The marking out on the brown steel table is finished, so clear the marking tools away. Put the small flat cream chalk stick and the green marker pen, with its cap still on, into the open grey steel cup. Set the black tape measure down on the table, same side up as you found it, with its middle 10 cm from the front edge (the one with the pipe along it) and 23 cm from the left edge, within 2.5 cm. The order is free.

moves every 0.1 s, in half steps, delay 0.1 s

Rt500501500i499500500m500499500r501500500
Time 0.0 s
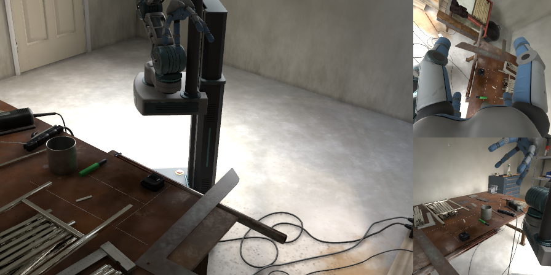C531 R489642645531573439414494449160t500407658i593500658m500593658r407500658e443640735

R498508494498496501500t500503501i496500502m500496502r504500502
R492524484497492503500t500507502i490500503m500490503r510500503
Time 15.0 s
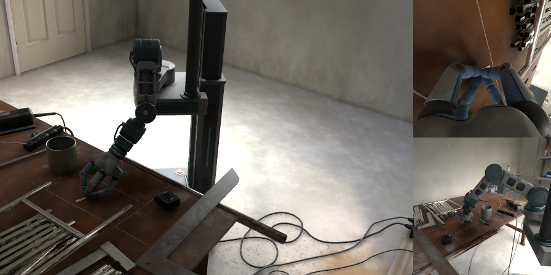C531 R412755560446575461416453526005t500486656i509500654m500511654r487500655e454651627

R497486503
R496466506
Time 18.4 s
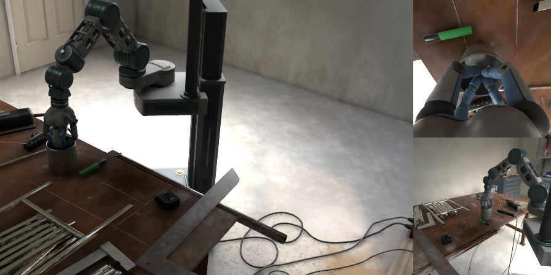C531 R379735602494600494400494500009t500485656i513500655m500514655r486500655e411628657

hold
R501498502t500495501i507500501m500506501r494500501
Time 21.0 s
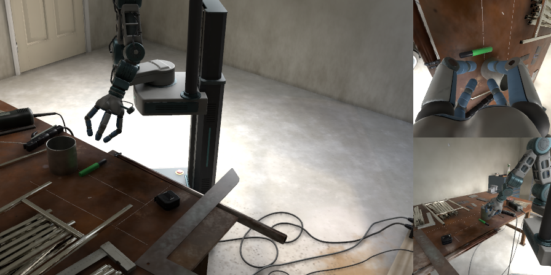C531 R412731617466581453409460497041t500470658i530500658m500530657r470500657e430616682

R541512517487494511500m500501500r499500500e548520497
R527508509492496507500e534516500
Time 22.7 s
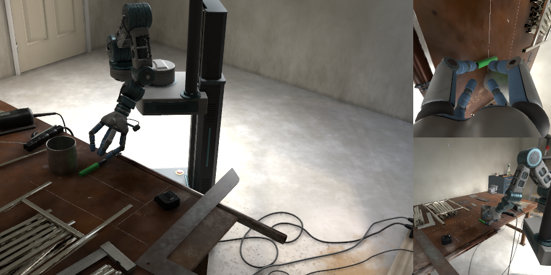C531 R413746612462574444412452497043t500469658i532500658m500531657r469500657e440633670

R497522497
R499522496
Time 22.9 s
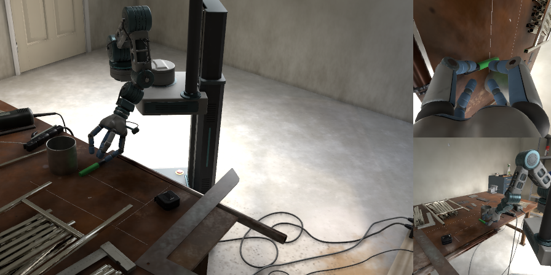C531 R413749611462574444412452497043t500469658i532500658m500531657r469500657e440635668

R497520499t500504500i495500500m500495500r505500500
R499514498t500507497i491500497m500492497r508500497
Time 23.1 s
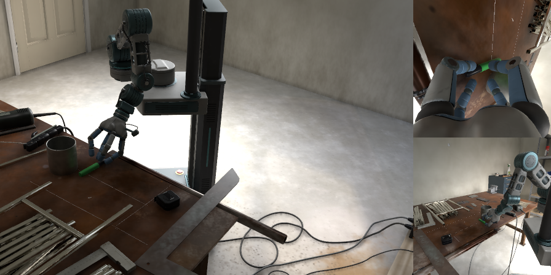C531 R412751611462573444412452497043t500469658i532500658m500531657r469500657e440637666

R500508500t500506500i495500500m500496500r504500500
R500506500t500505500i495500500m500496500r504500500
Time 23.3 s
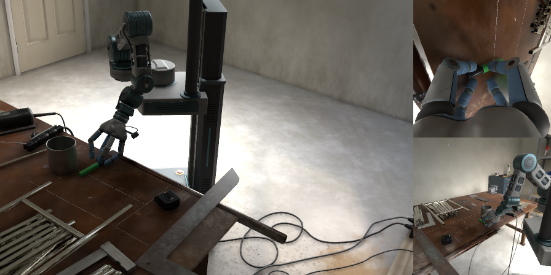C531 R412753611462573444412452497035t500473657i528500657m500527657r472500657e441638665

R500506500m500498501r502500501
Rt500499500i496500500m500497501r498500501
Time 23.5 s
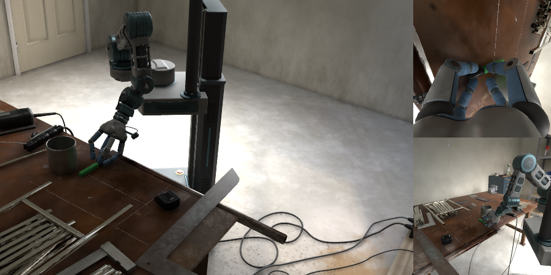C531 R412753611462573444412452497030t500476657i525500657m500525657r475500657e441639665

Rt500499500i497500500m500496500
Rt500508497i489500495m500490495r510500496
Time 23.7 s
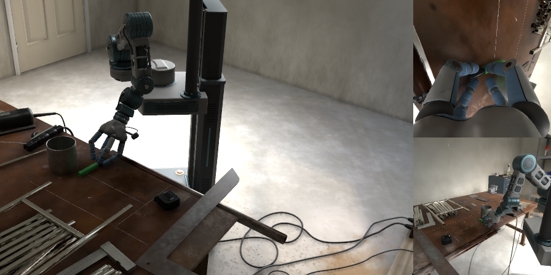C531 R412754610462573444412452497027t500477657i523500657m500524657r476500657e441639665

Rt500516492i478500488m500478488r522500489
R500504500t500522488i471500481m500471481r532500481
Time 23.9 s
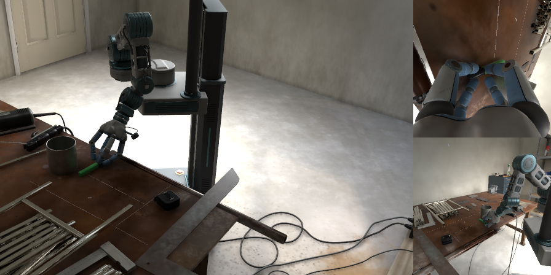C531 R412754610462573444412452497023t500478657i520500656m500520656r476500656e441639665

Rt500518490i482500488m500482488r527500484
Rt500513494i491500495m500491495r522500489
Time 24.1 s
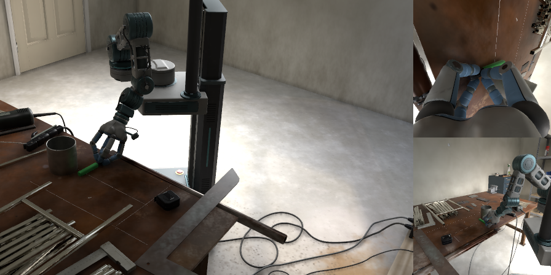C531 R412754611462573444412452497009t500481655i509500651m500510651r479500656e441639665

Rt500514493i489500493m500488493r524500487
Rt500517491i485500490m500485490r528500484
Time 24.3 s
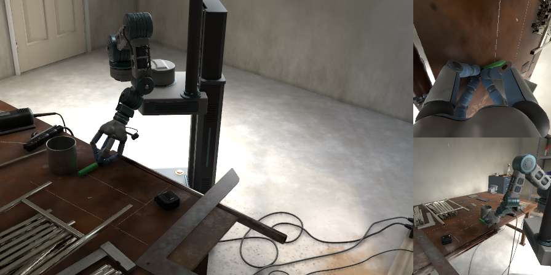C531 R412754611462573444412452497009t500481655i509500651m500510651r478500656e441639665

Rt500518490i484500489m500484489r529500482
R498492501
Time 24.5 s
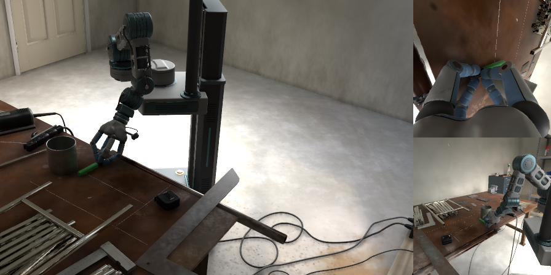C531 R412754611462573444412452497009t500482655i509500651m500510651r479500656e441639665

R498476501
R496452501t500515492i487500491m500487491r526500485
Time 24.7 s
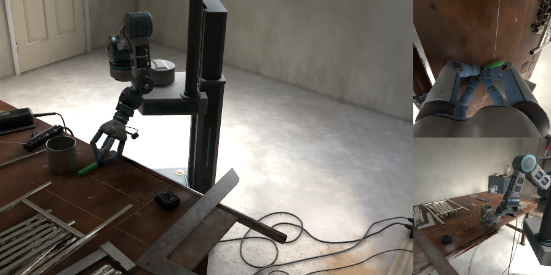C531 R412753611462574444412452497009t500482655i508500651m500510651r479500656e441639665

R496428500t500510496i495500497m500495497r518500491
R492412501501500497500t500506498i501500500m500501500r512500495
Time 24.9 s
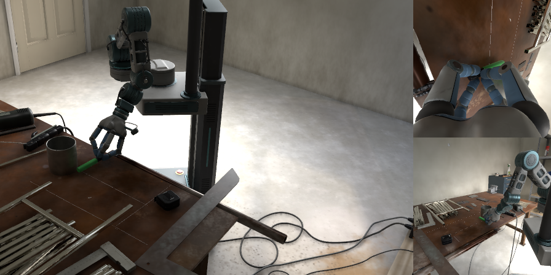C531 R412747611462573444412452497009t500482655i509500651m500510651r479500656e439635668

R491402499505500496500t500507497i499500499m500498499r514500494
R487398499507500497500t500510495i494500497m500494497r517500491
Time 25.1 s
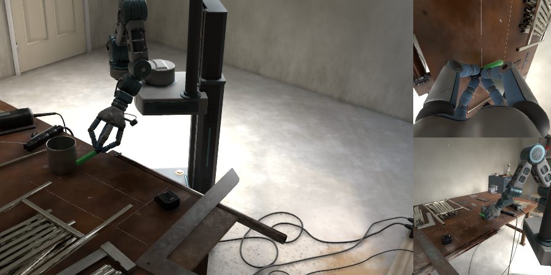C531 R411737611463574444412453496012t500481656i510500651m500512651r478500656e435627675

R489396498509500496500t500513494i491500495m500490495r521500489
R487396499509500495500t500515492i488500493m500488493r524500487
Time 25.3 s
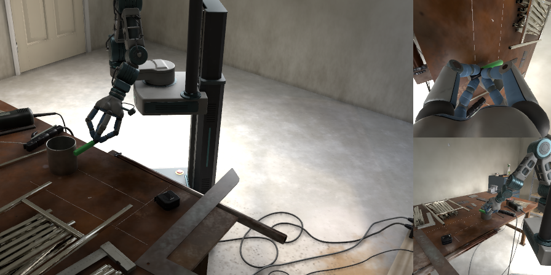C531 R410726611464576446411454495011t500481656i510500651m500511651r478500656e430621683

R487396499509498495500t500516491i486500491m500486491r527500485
R482396498511498494500t500518490i484500489m500483489r529500482
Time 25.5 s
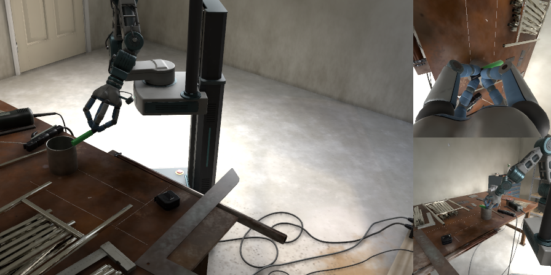C531 R409715611466579449410456493009t500482655i509500651m500510651r478500656e425616692

R478396498512500493500t500517490
R471410498515500490500
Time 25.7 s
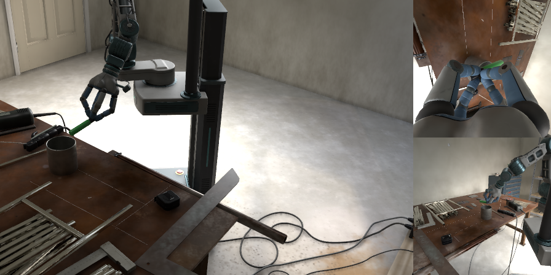C531 R407704611468581452409459491008t500483655i508500651m500510651r479500656e421614700

R469432497522498485500m500484489
R466454494530498482500
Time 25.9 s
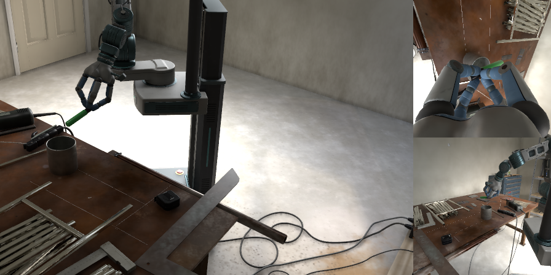C531 R404696611472586457408463488007t500483655i508500651m500510651r479500656e419613704

R464472494532496482500
R462486495530496482500
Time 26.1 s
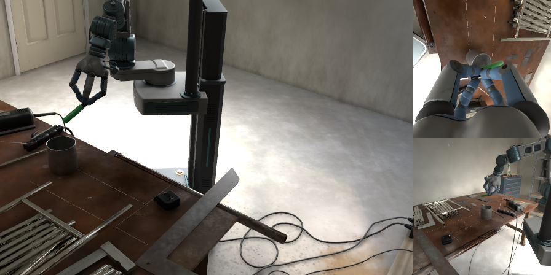C531 R400691611478592467406471483007t500483654i508500651m500510651r478500656e418613702

R463496497529498481500t500513493i487500492m500487492r526500485
R463506497529498481500t500511494i490500493m500490493r523500487
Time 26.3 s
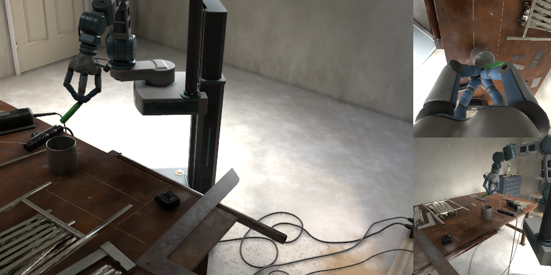C531 R397690611485596476404480479007t500484654i508500651m500510651r478500656e417614697

R464514494532498482500t500508496i494500496m500494496r519500490
R463526497530496482500t500504498i501500500m500501500r512500494
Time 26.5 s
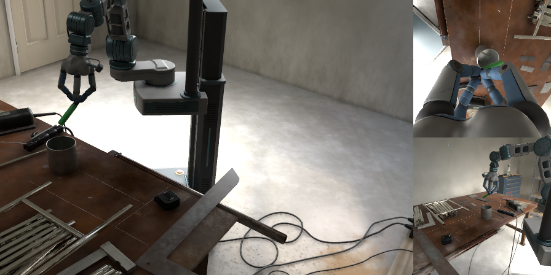C531 R393691611492599487403489476008t500483654i509500651m500510651r478500656e414616690

R459542498526496484500t500506498i499500499m500498499r514500493
R461546500520498486500t500505498i499500500m500499500r512500494
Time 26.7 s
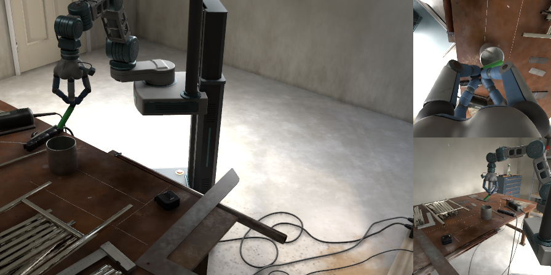C531 R389695610499600498403498474010t500482655i510500651m500512652r478500656e411619682

R474538499515500490500m500498499
R487524499509500495500
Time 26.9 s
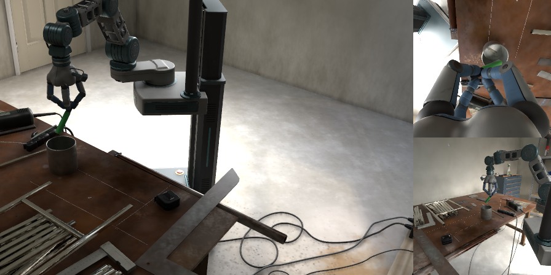C531 R385699611503600505404505474011t500482655i511500652m500512652r478500656e407623676

hold
hold
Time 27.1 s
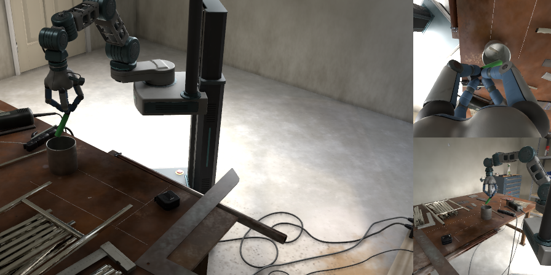C531 R384702610505600508404507474011t500482655i511500652m500512652r478500656e405625673

hold
hold
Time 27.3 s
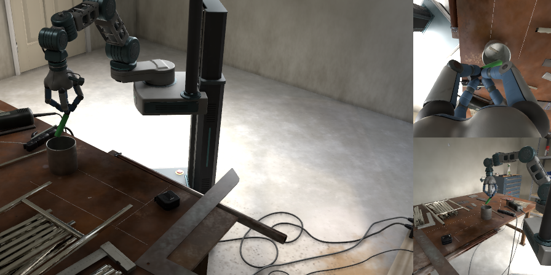C531 R384701610505600508404507474011t500482655i511500652m500512652r478500656e405625672

hold
R499516496
R495534491502500499500
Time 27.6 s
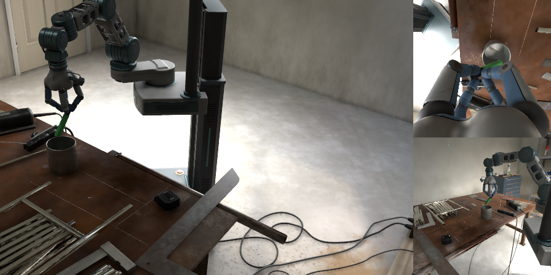C531 R384701610505600508404507474011t500482655i511500652m500512652r478500656e405625673

R492554486506500498500
R491564482506500498500
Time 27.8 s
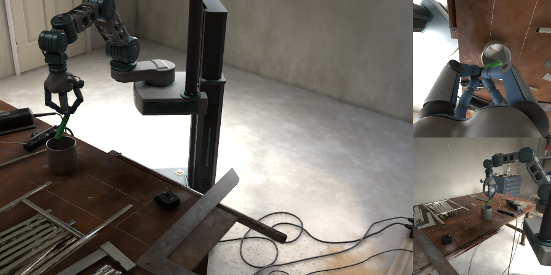C531 R384705610505600508404507474011t500482655i511500652m500512652r478500656e404627671

R491570482506500498500
R489570483504500499500t500507497i497500498m500496498r514500493
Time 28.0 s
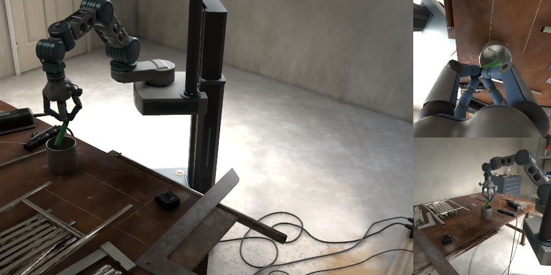C531 R383712608506599511404509474011t500482655i511500652m500512652r478500656e403630667

R490564485503500497500t500509495i493500496m500493496r518500491
R493554488503500497500t500511494i490500494m500490494r521500489
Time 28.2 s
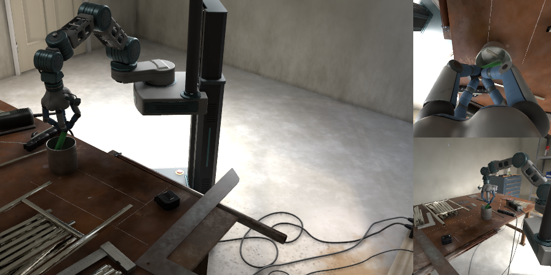C531 R382719606507599513404510474011t500482655i510500652m500512652r478500656e402634662

R496542491t500510495i493500495m500492495r519500490
R495530493t500505498i500500499m500499499r512500494
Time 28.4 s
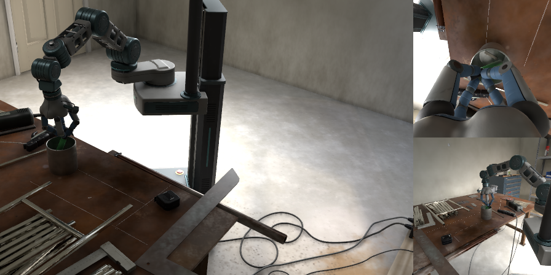C531 R381725605509599514404512474009t500483655i509500651m500511651r478500656e400638659

R496524495m500499500
R499520496500498500500t500505498i499500500m500499500
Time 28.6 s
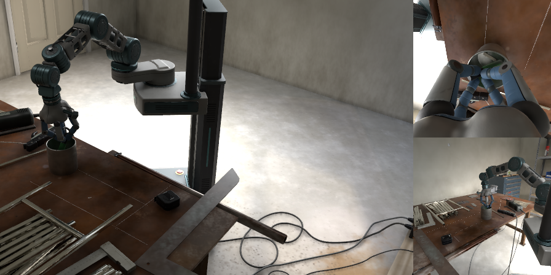C531 R381729604509599515404512475009t500482655i510500651m500511651r478500656e400640657

R499512498t500502499i503500501m500503501r508500496
Rt500495501i511500505m500510504r500500499
